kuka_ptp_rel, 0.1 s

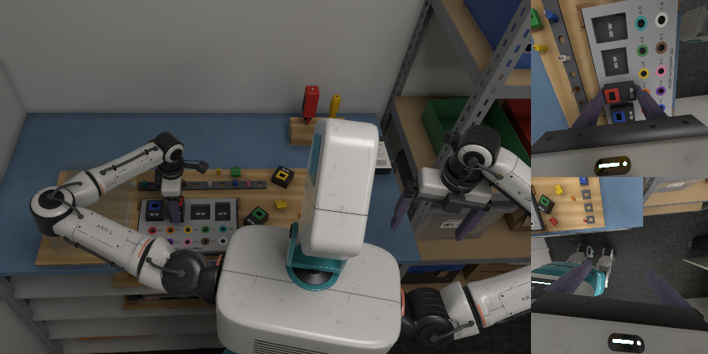R joints 153 57 -98 119 -36 112 -110, 240 -240 1213, 0 0 -100, 0 -100 0, 128. L joints 117 79 -120 118 92 -84 141, 372 379 920, 0 0 -100, -97 -23 0, 71. Torso joints 358. Base. Camera -352 70 2030, 62 5 -78, 16 -98 7

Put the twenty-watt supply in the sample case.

L: PTP_REL {A1 -0.45, A2 -0.03, A3 -0.18, A4 0.16, A5 -0.36, A6 0.53, A7 0.22}
L: GRIP(61.4)
